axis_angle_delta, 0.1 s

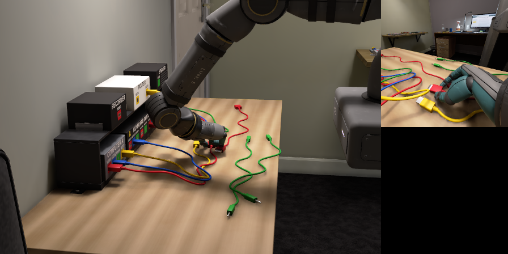R 448 -202 771, 11 -71 -70, -99 -15 0, 6, tips 14 25 104, 13 52 105, 6 37 56. Base. Camera 283 1009 1165, 17 -95 -28, -98 -17 -1

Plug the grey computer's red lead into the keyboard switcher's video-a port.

position: 0.0 0.0 0.8; rotation: 0.90 0.44 0.06 0.1; gripper: 0.0; thumb: 0.1 1.7 -0.6; index: 0.2 -1.6 -0.6; middle: 0.0 0.0 -0.2
base: 0.0 0.0 0.0
